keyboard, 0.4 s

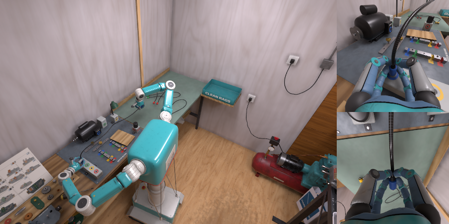R -229 1165 1406, -9 96 28, -10 -29 95, 14, tips 0 -10 122, 10 0 122, 0 17 124, -18 0 124. L -626 1277 891, 17 28 95, 71 -70 8, 14, tips 0 10 122, 9 0 120, 0 -17 124, -18 0 124. Base. Camera 2226, 2 65 76, 100 -4 0

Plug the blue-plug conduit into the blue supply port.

R> x14 L> f10 x13
